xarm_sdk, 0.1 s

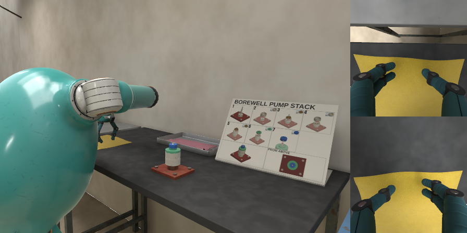R 383 166 44, 0 1 -100, -99 17 0, 55, tips 0 -37 146, 12 35 147, -12 35 146. L 415 380 42, -1 0 -100, 99 -16 -1, 55, tips 0 36 146, 12 -35 147, -12 -36 147. Base. Camera -410 -857 356, 80 59 -15, 59 -80 1
right.set_servo_cartesian([382.6, 165.8, 44.5, -179.9, 0.5, -99.5])
right.set_gripper_position(369)
right.move_thumb(0.0, -36.6, 145.7)
right.move_index(11.5, 35.1, 146.8)
right.move_middle(-11.5, 35.4, 146.3)
left.set_servo_cartesian([415.0, 380.1, 42.3, -179.5, 0.1, 80.7])
left.set_gripper_position(368)
left.move_thumb(0.0, 36.2, 145.5)
left.move_index(11.5, -35.5, 146.8)
left.move_middle(-11.5, -35.6, 146.6)
base.move(0.0, 0.0, 0.0)

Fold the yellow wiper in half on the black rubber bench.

right.set_servo_cartesian([380.2, 162.5, 21.5, -179.9, 0.5, -100.0])
right.set_gripper_position(370)
right.move_thumb(0.0, -36.4, 145.7)
right.move_index(11.5, 35.5, 146.8)
right.move_middle(-11.5, 35.5, 146.2)
left.set_servo_cartesian([413.3, 377.7, 20.3, -179.7, 0.1, 80.4])
left.set_gripper_position(369)
left.move_thumb(0.0, 36.8, 144.7)
left.move_index(11.5, -36.1, 146.8)
left.move_middle(-11.5, -36.0, 146.6)
base.move(0.0, 0.1, 0.0)
